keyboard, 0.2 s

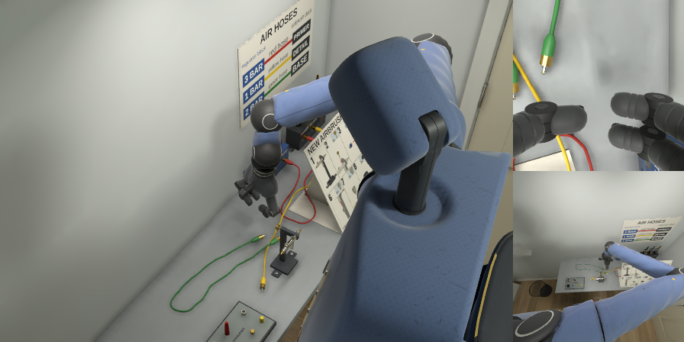R -5 1308 1254, -10 97 20, -67 -21 71, 18, tips 0 -21 159, 15 19 160, -15 20 160. Base. Camera 1391, 0 68 73, 100 1 0

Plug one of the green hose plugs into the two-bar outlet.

> a10 f18 s38 k7 e6 l1
